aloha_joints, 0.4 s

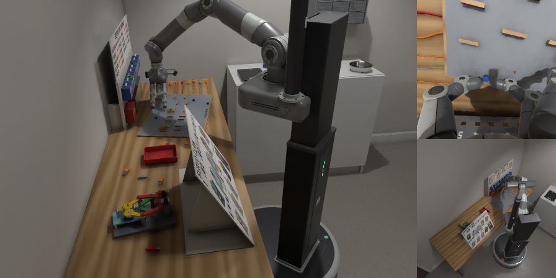R joints 14 64 22 69 -44 60 -131, 750 -26 884, 2 -2 -100, -62 79 -3, 18, tips 0 -22 158, 30 124 157, 0 20 160, -30 125 157. Torso joints 850. Base. Camera -486 1220 1611, 52 -70 -50, -81 -58 -4
[0.249, 1.114, 0.392, 1.198, -0.764, 1.052, -2.281, 0.12, 0.000, -0.022, 0.158, 0.030, 0.124, 0.157, 0.000, 0.020, 0.160, -0.030, 0.125, 0.157, 0.850, 0.000, 0.000, 0.000]

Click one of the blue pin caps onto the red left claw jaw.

[0.246, 1.127, 0.389, 1.192, -0.764, 1.043, -2.275, 0.12, 0.000, -0.022, 0.158, 0.030, 0.125, 0.157, 0.000, 0.020, 0.160, -0.030, 0.125, 0.157, 0.850, 0.000, 0.000, 0.000]
